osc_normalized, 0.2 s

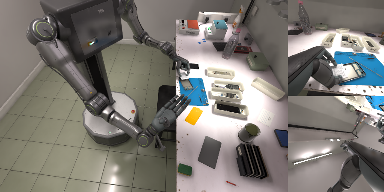R 738 -53 1073, 20 11 97, 6 99 -13, 114, tips 18 -44 125, 25 155 125, 5 154 126, -15 155 122, -37 148 100. L 507 445 792, 51 -36 -78, -57 -82 1, 23, tips 18 -28 148, 18 -85 149, 8 -54 74, -12 -51 67, -26 -49 60. Camera 912 -456 1658, -44 47 -77, 74 67 -1

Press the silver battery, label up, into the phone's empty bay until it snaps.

[-0.001, 0.001, -0.003, 0.000, 0.000, 0.000, -1.00, 0.000, 0.000, 0.000, 0.000, 0.000, 0.000, 0.000, 0.000, 0.000, 0.000, 0.000, 0.000, 0.000, 0.000, 0.000, 0.000, 0.000, 0.000, 0.000, 0.000, 0.000, 0.85, 0.000, -0.026, -0.006, 0.006, 0.024, -0.006, 0.000, 0.000, 0.000, 0.000, 0.000, 0.000, 0.000, 0.000, 0.000]
